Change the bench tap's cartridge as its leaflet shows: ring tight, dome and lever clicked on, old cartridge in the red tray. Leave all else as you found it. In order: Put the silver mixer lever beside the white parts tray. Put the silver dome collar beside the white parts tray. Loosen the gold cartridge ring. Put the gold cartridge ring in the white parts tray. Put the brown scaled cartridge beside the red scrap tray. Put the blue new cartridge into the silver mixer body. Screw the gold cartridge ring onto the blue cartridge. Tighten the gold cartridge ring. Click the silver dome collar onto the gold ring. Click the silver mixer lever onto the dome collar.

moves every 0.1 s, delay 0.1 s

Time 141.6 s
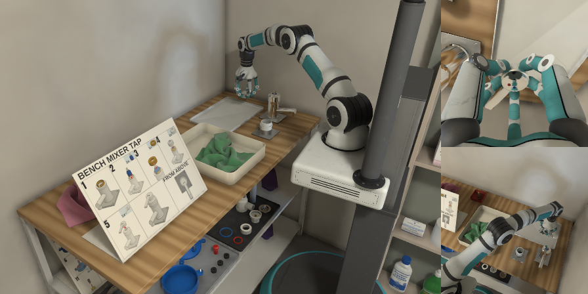C532 R533685681500600501476499597036t500474646i525492646m515522646r485521646l476492646e574591590

R535471486499542500500
R538480485499549500500
R539485485499550500500
R537489485500549500500
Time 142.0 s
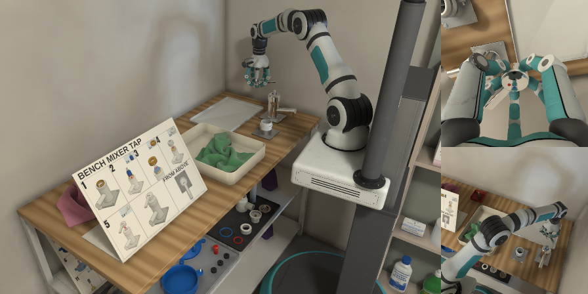C532 R548673675500600500536500593036t500474645i525492646m515522646r485521646l476492646e583579583

R534493487500544499500
R530501488500529499500
R526508490500513500500
R516509493500504500500
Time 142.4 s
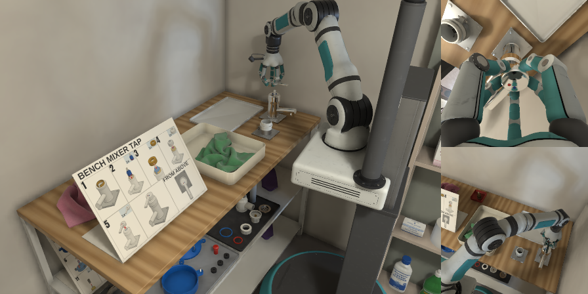C532 R562673671500600500578500562036t500474645i525492646m515522646r485521646l476492646e589573579

R506506496
hold
hold
R501498499
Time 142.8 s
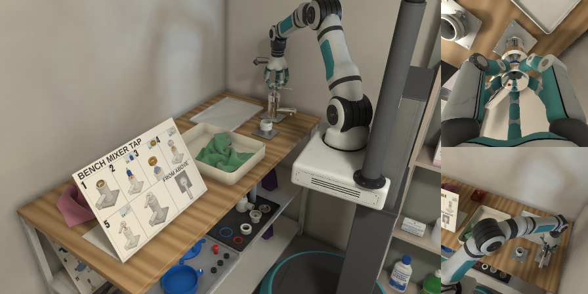C532 R565675670500600500579500561036t500474645i525492646m515522646r485521646l476492646e589573579

Ri458515466m476462465l541512467
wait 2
R500500498500501500500
R500502498
R500505499
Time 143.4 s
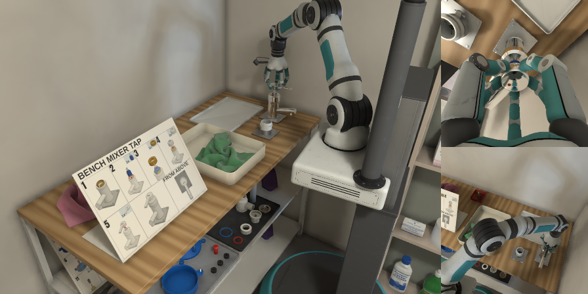C532 R565675670500600500580500560036t500474645i525492646m516522646r485521645l476492646e589573579

R500507499
R500507499500501500500
R500507499
R501506499
